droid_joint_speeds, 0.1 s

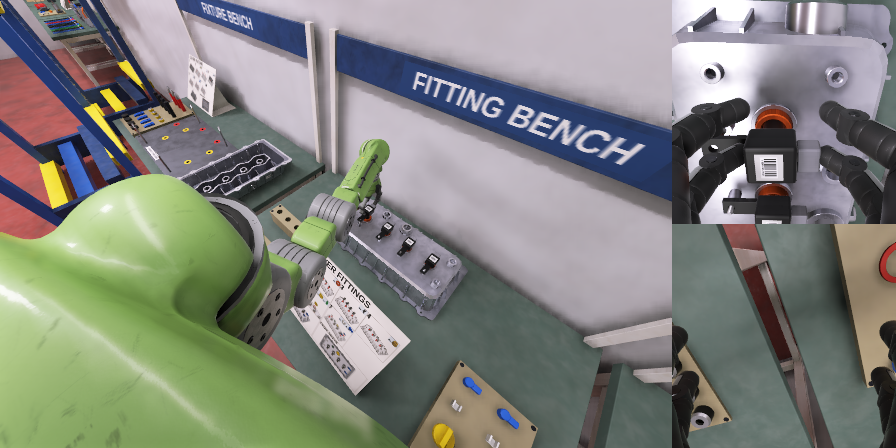R joints 78 -54 95 68 126 141 -17, 147 -494 167, 0 0 -100, 42 91 0, 126, tips 18 -74 147, 18 74 147, -18 74 147, -18 -74 147. L joints 13 38 31 25 38 -115 -162, 647 323 122, 0 0 -100, 99 -12 0, 46, tips 18 31 146, 18 -31 147, -18 -33 147, -18 33 147. Torso joints 841. Base. Head 38 53. Camera 92 45 806, 47 37 -80, 61 -79 0

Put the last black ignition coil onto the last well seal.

[0.00, 0.00, 0.00, 0.00, 0.00, 0.00, 0.00, 0.00, 0.000, 0.000, 0.000, 0.000, 0.000, 0.000, 0.000, 0.000, 0.000, 0.000, 0.000, 0.000, 0.00, 0.02, -0.07, 0.00, -0.03, 0.07, -0.03, 0.63, 0.000, 0.000, 0.000, 0.000, 0.000, 0.000, 0.000, 0.000, 0.000, 0.000, 0.000, 0.000, 0.000, 0.000, 0.000, 0.00, 0.00, 0.00]
